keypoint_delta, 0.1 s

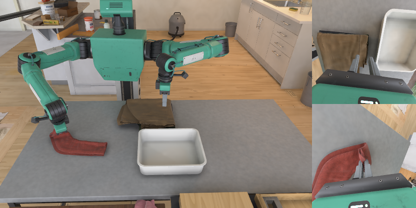R -469 759 907, -25 88 40, -46 -47 75, 5. L 48 634 981, 0 100 0, -8 0 -100, 29. Base. Camera 815, 0 55 83, 100 -1 0

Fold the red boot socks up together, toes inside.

R508512487490491518495492510 L500500500 B500500500
